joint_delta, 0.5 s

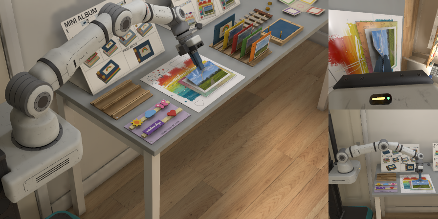R joints -7 73 46 -43 71 22, 797 -57 43, 2 -65 -76, 3 -76 65, 3. Torso joints 508. Base. Camera -566 -1176 1286, 55 53 -64, 70 -71 1

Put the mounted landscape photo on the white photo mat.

R502497505503494500516 B500500500
